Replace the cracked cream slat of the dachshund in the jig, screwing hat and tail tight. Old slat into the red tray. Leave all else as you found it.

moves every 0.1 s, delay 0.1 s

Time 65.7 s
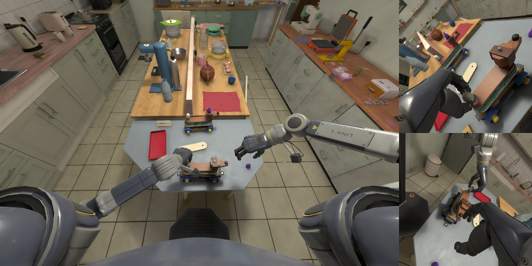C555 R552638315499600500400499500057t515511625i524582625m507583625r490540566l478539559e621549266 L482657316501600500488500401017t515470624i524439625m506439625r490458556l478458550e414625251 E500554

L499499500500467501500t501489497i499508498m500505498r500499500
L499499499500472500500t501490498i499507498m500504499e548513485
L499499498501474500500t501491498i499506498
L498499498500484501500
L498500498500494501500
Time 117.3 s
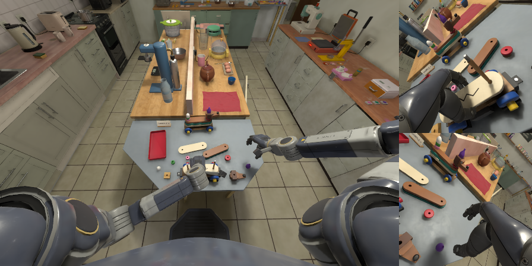C555 R569656333500600499478500597070t515505625i524589626m507589625r490540566l479539559e612541281 L500676315500600500500500400049t515486625i524422625m506421625r490460560l479461555e430630251 E500554

L499484499
L499480498l500499498
L499478498
L499477499i499515498r499499499
L499477499e509501497
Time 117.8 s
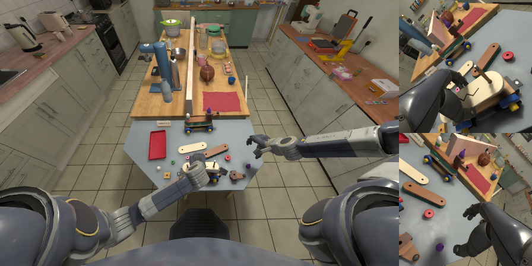C555 R569656333500600499478500597070t515505625i524589626m507589625r490540566l479539559e612541281 L500666315500600500500500400049t515486625i524421625m506421625r490459557l479460552e433631249 E500554

L499477499r500499499l500499499e506500502
L499478499e504500506
L498478499
L498477499r499498499l500499499
L499477499
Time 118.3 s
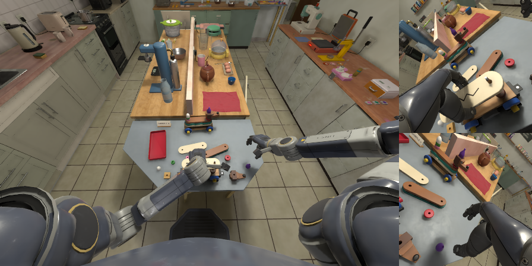C555 R569656333500600499478500597070t515505625i524589626m507589625r490540566l479539559e612541281 L500654315500600500500500400049t515486624i524421625m506421625r490458556l478459551e434631254 E500554

L498478499500502500500
L497478500500503500500
L488482506500508500500
L477487514500514500500e488501490
L468492520500517500500e485501482
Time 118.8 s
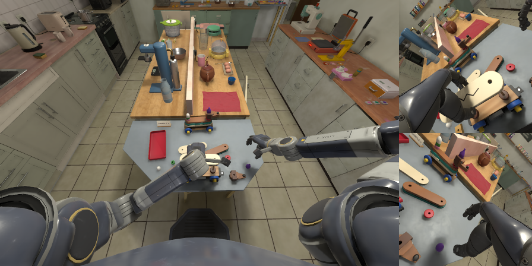C555 R569656332500600499478500597070t515505625i524589626m507589625r490540566l479539559e612541280 L496643317500600500491500400049t516486624i524421625m506421625r490457556l478458551e431630258 E500554

L462496523501518500500e484500484
L460499525501518500500e481497490
L459501526500518500500
L459502526500519500500
L459503526500519500500
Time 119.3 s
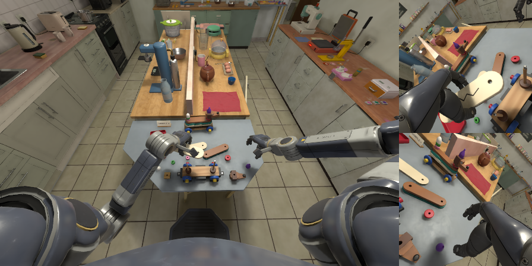C555 R569656333500600499478500597070t515505625i524589626m507589625r490540566l479539559e612541281 L476642331500600500458500409049t516486624i524421625m506421625r490457556l478458550e420627255 E500554

L459503526500518500500
L459502526500518500500
L459502526501519500500
L460502526501519499500
L462503525500518499500
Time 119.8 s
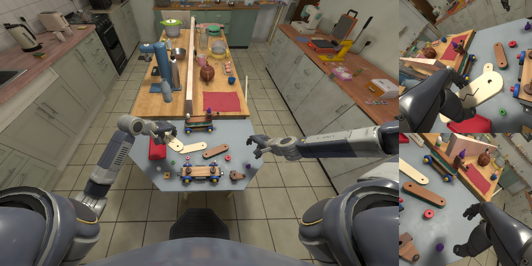C555 R569656332500600499478500597070t515505625i524589626m507589625r490540566l479539559e613541280 L454644347500600500429500429049t516486624i524421625m506421625r490457556l478458550e404617264 E500554

L465505523500517500500
L468508521501517500500
L470512520501518500500
L472516517501518500500
L475520515501518500500
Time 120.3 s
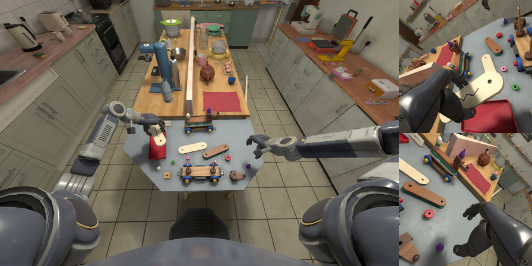C555 R569656332500600499478500597070t515505625i524589626m507589625r490540566l479539559e613541280 L436649360500600500410500457049t516485624i524421625m506421625r490457556l478458550e399606277 E500554

L481525511500518501500
L487528508500516501500
L493525503501512500500
L497517500501508500500
L499509498500504501500
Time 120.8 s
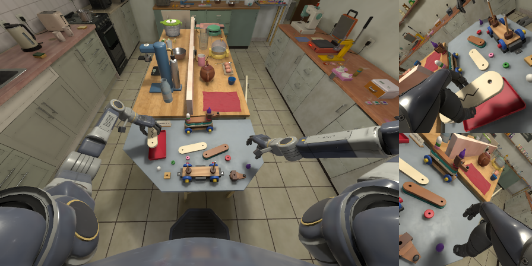C555 R569656332500600499478501597070t515505625i524589626m507589625r490540566l479539559e613541280 L428663365501600500401501484049t516485624i524421625m506421625r489457556l478458550e405601289 E500554

hold
hold
hold
hold
R500503499e500504501 L500502499e499499503
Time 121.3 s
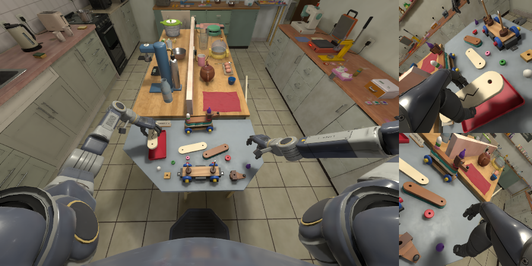C555 R569656332500600499478500597070t515505625i524589626m507589625r490540566l479539559e613541280 L428664365500600500401500486049t516485624i524421625m506421625r489457556l478458550e405601289 E500554

R500509499e500511501 L500509499e499506503
R500517499e500519501 L500517499e501515503
R500523499e500525502 L500523499e503519503
R500524499e500525502 L500523499e503519503
R501520499e499520502 L500519499e502518503
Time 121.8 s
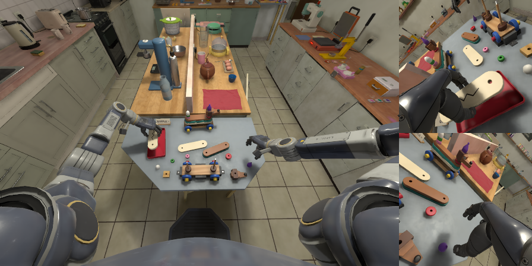C555 R569658332500600499478501597070t515505625i524589626m507589625r490540566l479539559e613543280 L428666365500600500401500486049t516485624i524421625m506421625r490457556l478458550e405600290 E500554

R500517499e499518501 L500516499500501500500e501518502
R500518499e499519501 L500517498e500519502
R500516499e498517501 L500515498e499520501
R500509499e497509502 L500509499e499514500
Re498502502
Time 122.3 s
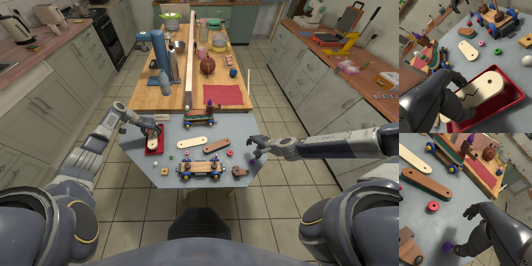C555 R569656332500600499478500597070t515505625i524589626m507589625r490540566l479539559e613541280 L428664365500600500401500486049t516485624i524421625m506421625r490457556l478458550e404600290 E500554

hold
hold
hold
hold
R496497500 L501503499
R490494501 L501506499
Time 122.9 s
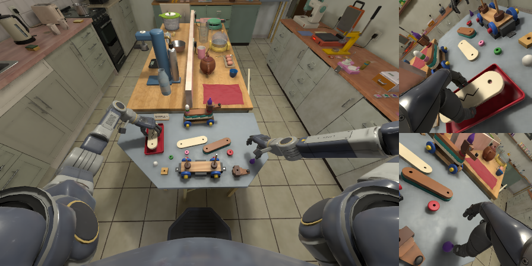C555 R569656332500600499478501597070t515505625i524589626m507589625r490540566l479539559e613541280 L428665365500600500401500486049t516485624i524421625m506421625r490457556l478458550e405600290 E500554

R479494505501500500500e491502513 L500510499
R468497509e490508518 L500512499
R458500511e486517524 L500512498
R452502512e485524525 L500510498
R450503513e484530524 L500509499
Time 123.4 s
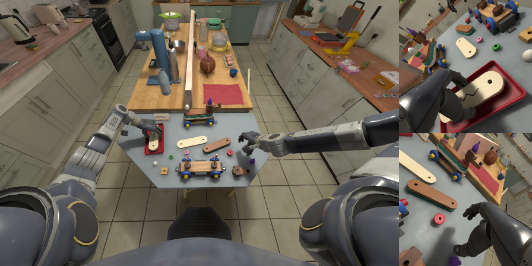C555 R553654337500600500478500597070t515505625i524589626m507589625r490540566l479539559e607547290 L428671365500600500401500486049t516485624i524421625m506421625r490457556l478458550e407601291 E500554

R450504513e482534523 L501506499
R450504513e475530525
R450504513e467522528
R450505514e462516528
R450505514e458514526
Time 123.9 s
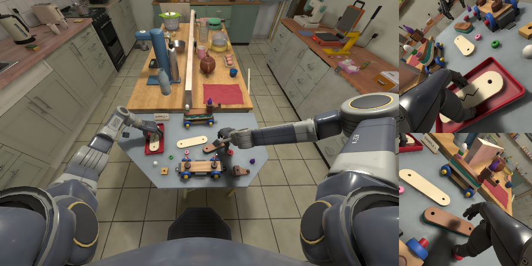C555 R525656345500600500478500597070t515505625i524589626m507589625r490540566l479539559e592560305 L429673365500600500401500486049t516485624i524421625m506421625r490457556l478458550e408601292 E500554

R451505513e455513523
R451506513
R452508513501500500500 L500499498
R454511513e455516511
R460515511e457516507
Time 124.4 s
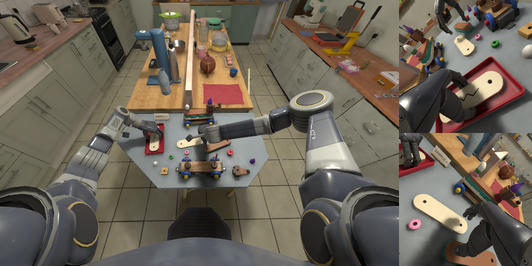C555 R499661353500600500478500598070t515505625i524589626m507589625r490540566l479539559e567568314 L429673365500600500401500486049t516485624i524421625m506421625r490457556l478458550e408601292 E500554

R469517508e465517503
R483516504
R494512501
R500506500
Lt501471493m500515497
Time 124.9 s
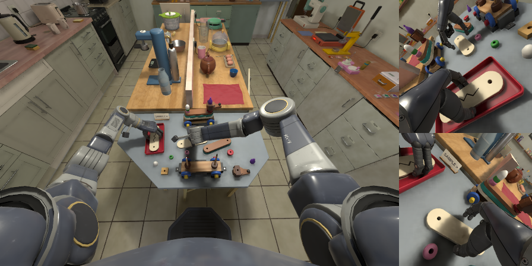C555 R487669357500600500478500598070t515505625i524589626m507589625r490540566l479539559e557574315 L429673365500600500401500486049t516485624i524421625m506421625r490457556l478458550e408601292 E500554

R501499499
hold
hold
hold
R502499499
R503499499
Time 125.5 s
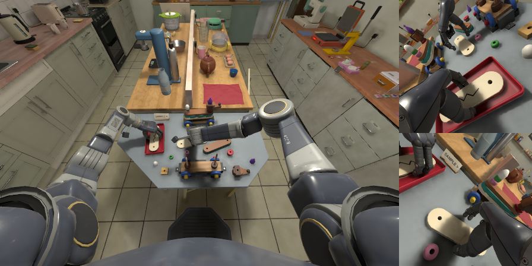C555 R487669357500600500478500597070t515505625i524589626m507589625r490540566l479539559e557575315 L429673365500600500401500486049t515485624i524421625m507421626r490457556l478458550e408601292 E500554

hold
hold
hold
R500504499t500502500i499501500m500499500
R499509500500499500500t501511500i499496500m499494500r500500498l500500499
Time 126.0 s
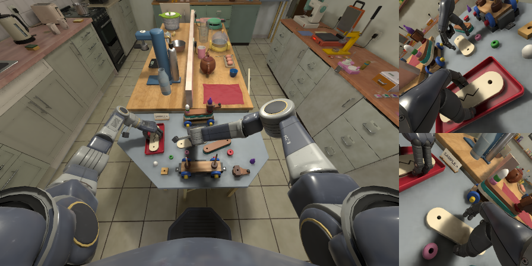C555 R487670357500600501478500597069t515505625i524589626m507589625r490540566l479539559e557575315 L428673365500600500401500486049t515485624i524421625m507421626r490457556l478458550e408601292 E500554

R500510500t500502500i500501500m500498500r500500499l500500501
R501509499t501512499i500494499m500494499r500500498l500500499
R501506499t500495500i500500499m500503500r500500501l500500501
Rm500503500
Rt499492500i500503500 Lt503470493i498515497
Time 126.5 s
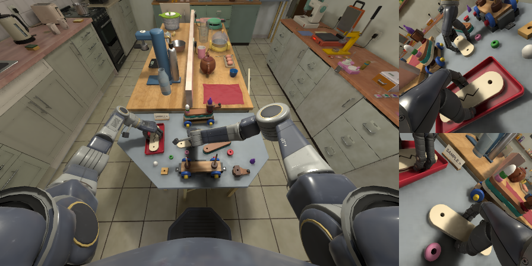C555 R487674357500600500477500597063t515509625i524587625m506587625r490540566l478539560e556578314 L428673365500600500401500486049t515485624i524421625m507421626r490457556l478458550e408601292 E500554

hold
Rt500503499i500495500m500496500 L501500499t502477496i498512499m500512498
Rt500505500m500495500 Lt500492499i500504499m500504499
Rt500505500i500494500m500495500 L501500499500500500500t499501500i501499500m500499500
Rt500506500i500495500m500495500 Lt499502500i501498500m500498500
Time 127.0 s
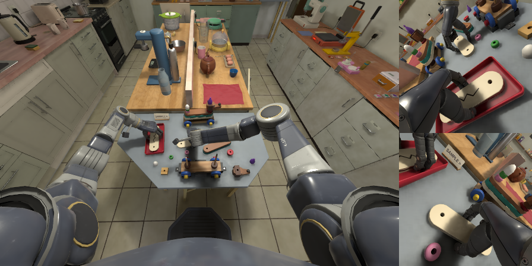C555 R487674357500600500477500597058t515510624i524583625m506583625r490540566l478539560e556578314 L428673365500600500401500487052t515487624i524421625m507421625r490457556l478458550e408601292 E500554

Ri500495500m500495500 Lt500503500i500497500m500496500
Rt500504500i500495500m500495500 Lt500504500i500496500m500495500
Rt500500501i500499500m500499500 L501499498t500505500i500495500m500494500r500502504l501502504
Rt501511499i500495500m500496499r500500499l501500499 L501494498i500498500l500501503
Rt502523496i499491499m500491498r500500497l501500497 L501489498t500506500m500494500r500502507l501502506
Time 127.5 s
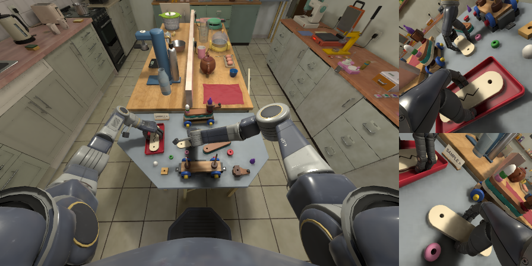C555 R487674357500600500477500597052t515512625i524579625m506580625r490540566l479539560e556578314 L429672365500600500401500486058t515489625i524415625m507417625r490458559l478460553e408601291 E500554

Rt502531493i499486498m500487497 L501486499m499494500r500500504l500501503
Rt502528494r500500497l501500497 L500487499t500502500m499500500r500500504l500500502
Rt502529493i499483497m499484496r500500497l501500497 L500491498t500499500m500502500l500500502
R501498499 L501496498t500498500m500503500r500500502
R501494499r500500497l500500498e498494502 Lt500498500r500500502
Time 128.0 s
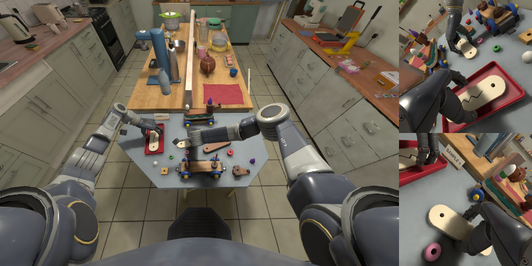C555 R487674357500600500477500597049t515515624i524579625m506579625r490540561l479539555e556578314 L428667365500600500401500486063t515492625i524416625m506414625r490459564l478460558e406601290 E500554

R501489499r500500497l500500498 Lm500501500l501500501
R501483499 Lr500501501l501500501
R501478499t502530493m500485496r500501498l500501498
R501481499 Ll500500501
R500486499
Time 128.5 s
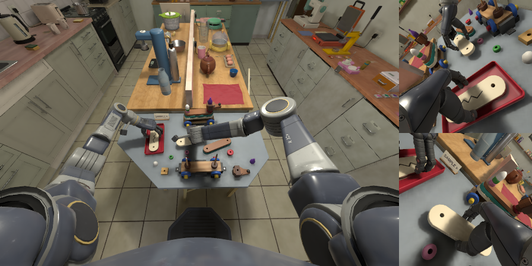C555 R487665357500600501477500597049t515515624i524579625m507579625r490541558l479540552e559572315 L429667365500600500401500487061t515491624i524416625m506415625r490460566l479461559e406601290 E500554

Rr499501499l500501499
R501497499
hold
Rr500501499l500501499
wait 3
L502498498
hold
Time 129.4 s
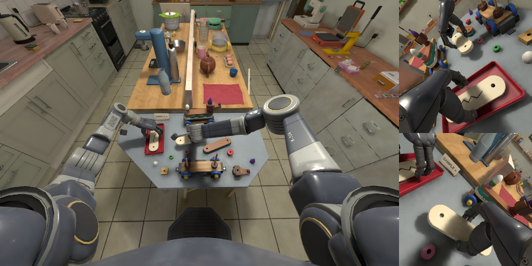C555 R487664357500600500477500597049t515515624i524579625m507579625r490542556l478542551e559571315 L429667364500600500401500487061t515491624i524416625m506415625r490460566l478461559e406601290 E500554

hold
hold
R501497499e496495501 L502497499
R501491499e497489501 L501491499e501489503
R501483499e499484500 L501483499e500482502
R501476499e501480500 L501476498e500479501
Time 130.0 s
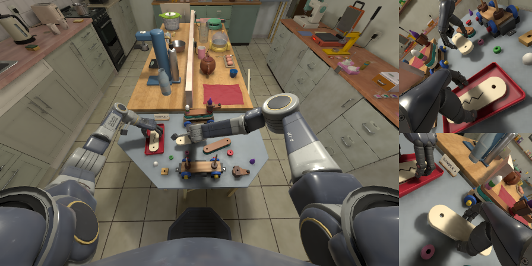C555 R487664357500600500477500597049t515515624i524579625m507579625r490542556l478542551e559569315 L429667364500600500401500486061t515491624i524416625m506415625r490460566l478461559e406599290 E500554

R501473499e501477500 L501472498e500478501
R501477499e500479500 L501476498e501479502
R501480499e499482500 L501480499e502479503
R501481499e499482500 L501481499e502479503
R501480499e499481500 L501480499e502479502
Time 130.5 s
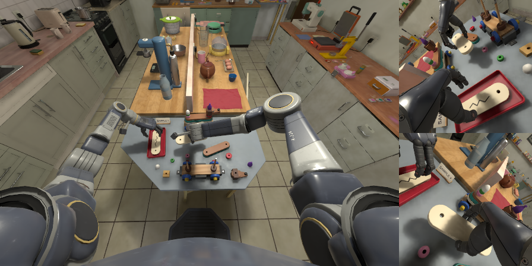C555 R487662357500600500477500597049t515515624i524579625m507579625r490542556l478542551e559569316 L429666364500600500401500487061t515491624i524416625m506415625r490460566l478461559e405599290 E500554

R501484498e498483500 L501484499e503480503
R501491498e497490499 L501491498e504485503
hold
hold
hold
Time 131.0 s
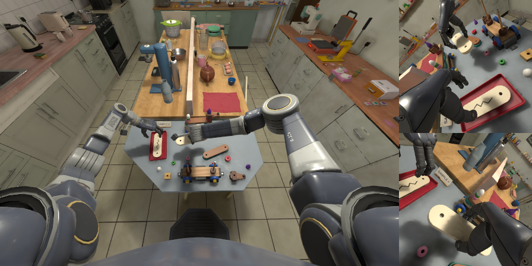C555 R487664357500600500477500597049t515515624i524579625m507579625r490542556l478542551e558571315 L429668364500600500401500486061t515491624i524416625m506415625r490460566l478461559e406601290 E500554

hold
R501493498500501500500t503530493r500501500 L501493498500499500500
R502487496 L502486495
R504480490500503500500 L505478488500497500500
R506475482500505500500 L508473478500496500500
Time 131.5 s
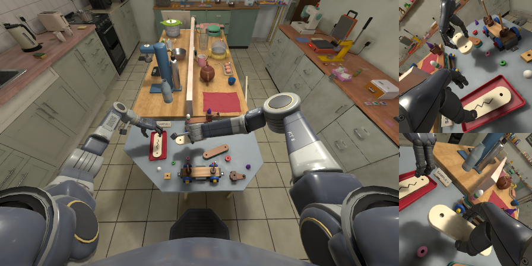C555 R487661356500600500478500598049t516515624i524579625m507579625r490543556l478542551e560568315 L429664363500600500401500485061t515491624i524416625m506415625r490460566l478461559e403602286 E500554

R509473470500505500500e512485500 L512472466500495500500
R513475461500506500500e511483500 L516476458500495500500
R514479456500506500500e512489499 L517481458500495500500
R515484454499506500500e510495498 L515487463500496500500
R515487454499506500500e506497499 L510495475500497500500e501509479
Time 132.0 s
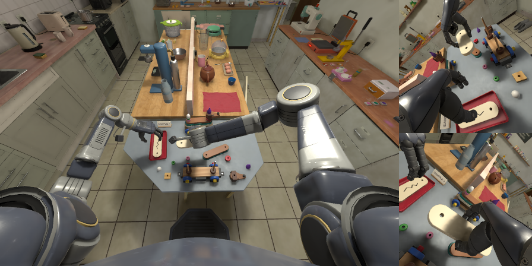C555 R493648338500600501489499599049t516515624i524579625m507579625r490543556l478542551e567562315 L436652345500600501403500476061t515491624i524416625m506415625r490460566l478461559e399612265 E500554

R515490454499506500500e502501499 L506502486
R513493459500505499500e499504500 L503503494
R510495466500504499500e496506500
R507501476499503500500e496506500
R504504486499502500500
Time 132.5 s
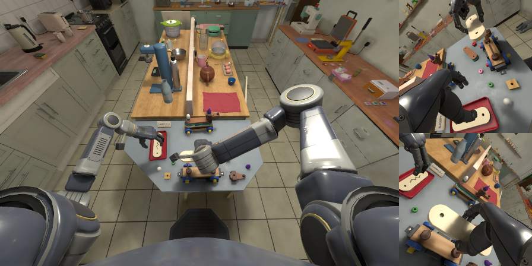C555 R499644317500600500499500600049t516515624i524579625m507579625r490543556l478542551e567564315 L438652339500600500404500474061t515491624i524416625m506415625r490460566l478461559e399614261 E500554

R502503494 L501498499500499500500
hold
R501500499 L501500499500500500500
hold
hold
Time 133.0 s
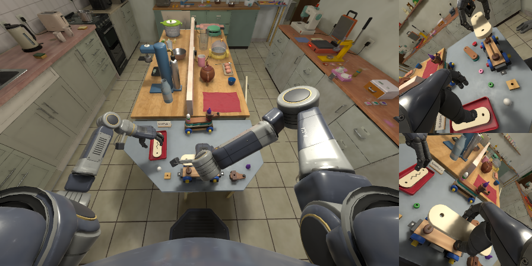C555 R499645315500600500500500600049t516515624i524579625m507579625r490543556l478542551e566564315 L438652339500600500404500473061t515491624i524416625m506415625r490460566l478461559e399614261 E500554

hold
R501502498
R501505498
R501507498
R501509499
R501509499
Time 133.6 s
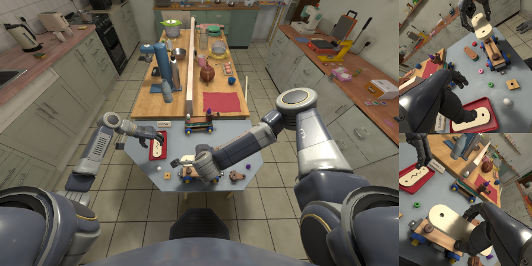C555 R499647314500600499500501600049t516515624i524579625m507579625r490543556l478542551e566567315 L438652339500600500404500473061t515491624i524416625m506415625r490460566l478461559e399614261 E500554

R501509499
R501509499e498503500
R501508499e497502500
R501508499 L501499499
R501509498
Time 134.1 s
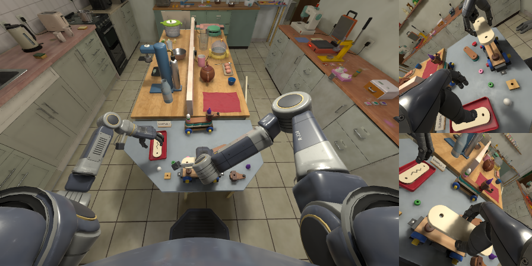C555 R499653315500600500500500600049t516515624i524579625m507579625r490543556l478542551e565569315 L438652339500600500404500473061t515491624i524416625m506415625r490460566l478461559e399614261 E500554

R501509498
R501509499
R501511499
R501514499e496509498
R500519499e494511498
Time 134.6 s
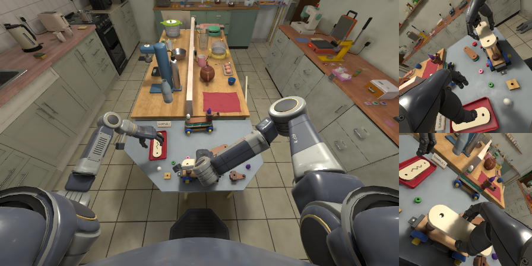C555 R500659314500600500500500600049t516515624i524579625m507579625r490543556l478542551e564574314 L438652340500600500404500473061t515491624i524416625m506415625r490460566l478461559e399614262 E500554

R500523499e495512498
R501524499e495513497
R501524499e495514496
R501522498e496514496
R501519499e496511497
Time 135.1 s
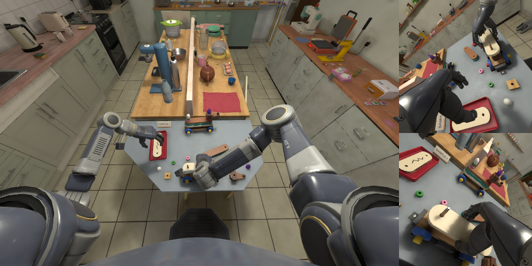C555 R499672314500600499500501600049t516515624i524579625m507579625r490543556l478542551e561581313 L438652340500600500404500473061t515491624i524416625m506415625r490460566l478461559e399614261 E500554

R501513499
R501507499
R501503499
hold
hold
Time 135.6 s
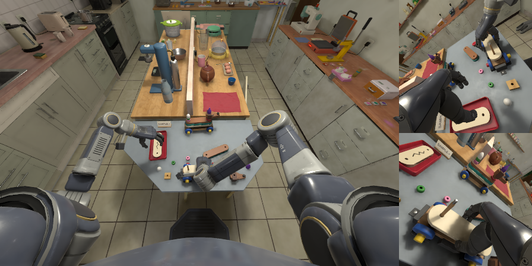C555 R499677314500600500500500600049t516515624i524579625m507579625r490543556l478542551e560584312 L438652340500600500404500473061t515491624i524416625m506415625r490460566l478461559e399614262 E500554

Re506507496
Re516518490
Re522526484
Re523528480
Re521529477
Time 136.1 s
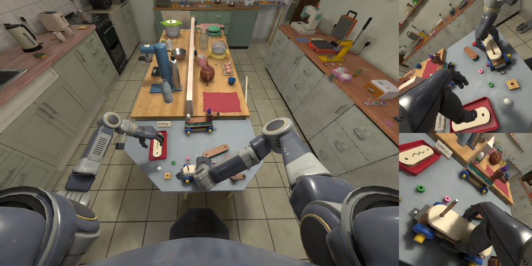C555 R499677314500600499500501600049t516515624i524579625m507579625r490543556l478542551e568593306 L438652340500600500404500473061t515491624i524416625m506415625r490460566l478461559e399613262 E500554

Re518528475
Re516528473
Re513527471
Rt503530493m499486497e511526470
Re508525469
